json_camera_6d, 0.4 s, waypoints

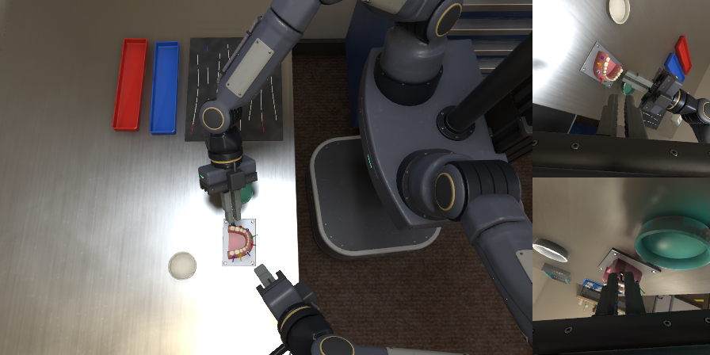R -71 81 834, 7 92 39, 85 -26 46, 7. L -4 171 681, -40 -34 85, -41 -76 -50, 8. Camera 860, 0 -29 -96
{"right": {"position": [-0.071, 0.081, 0.834], "rotation": [-0.530, -0.301, 0.793, 0.845, -0.264, 0.465], "gripper": 0.007}, "left": {"position": [-0.004, 0.171, 0.681], "rotation": [-0.816, 0.554, -0.167, -0.415, -0.761, -0.499], "gripper": 0.008}}

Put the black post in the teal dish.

{"right": {"position": [-0.071, 0.082, 0.835], "rotation": [0.322, -0.393, 0.861, 0.944, 0.067, -0.322], "gripper": 0.009}, "left": {"position": [-0.004, 0.171, 0.681], "rotation": [-0.816, 0.554, -0.166, -0.415, -0.761, -0.499], "gripper": 0.009}}
